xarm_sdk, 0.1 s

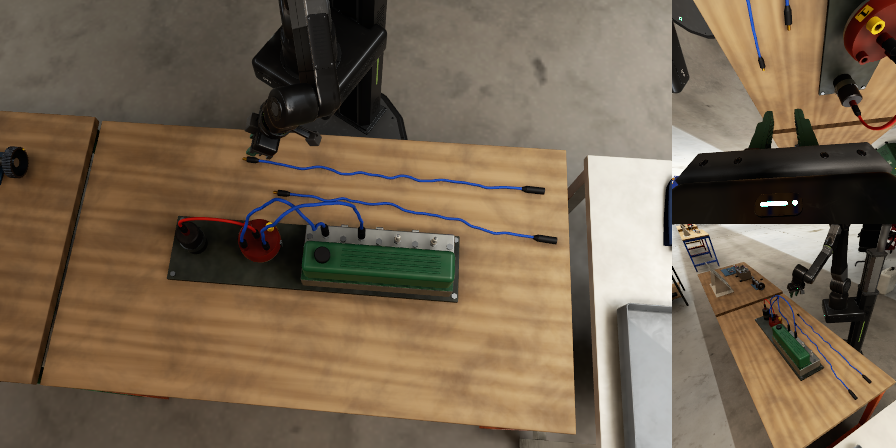R 412 124 236, 21 -43 -88, 90 44 0, 28. Base. Camera 759 653 1434, -24 -21 -95, -59 81 -4
arm.set_servo_cartesian([412.5, 123.8, 236.1, 180.0, 28.5, 115.9])
arm.set_gripper_position(216)
base.move(0.0, 0.0, 0.0)

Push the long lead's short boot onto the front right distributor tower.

arm.set_servo_cartesian([407.4, 152.7, 181.8, 179.8, 36.3, 117.3])
base.move(-0.2, 0.0, 0.0)
